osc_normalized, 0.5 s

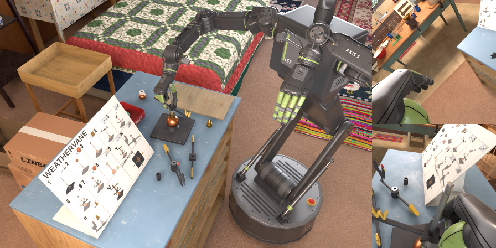R 512 -277 138, -5 42 -91, 99 13 1, 13, tips 15 26 124, 18 63 126, 7 45 63, -10 42 56, -22 42 51. L 383 178 390, 0 0 -100, -95 -31 0, 96, tips 15 12 123, 21 -106 124, 4 -106 125, -13 -107 122, -28 -104 102. Base. Camera 1077 639 1059, -42 -59 -69, -81 58 -1

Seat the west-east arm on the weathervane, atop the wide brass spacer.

[0.004, 0.008, -0.001, -0.007, -0.006, 0.476, 1.00, 0.006, -0.001, 0.001, 0.000, 0.000, 0.000, 0.000, 0.000, 0.000, 0.003, 0.010, -0.005, 0.000, 0.000, 0.000, 0.000, -0.002, 0.000, 0.000, 0.000, 0.000, -1.00, 0.000, 0.000, 0.000, 0.000, 0.000, 0.000, 0.000, 0.000, 0.000, 0.000, 0.000, 0.000, 0.000, 0.000, 0.000, 0.000, 0.000, 0.000]
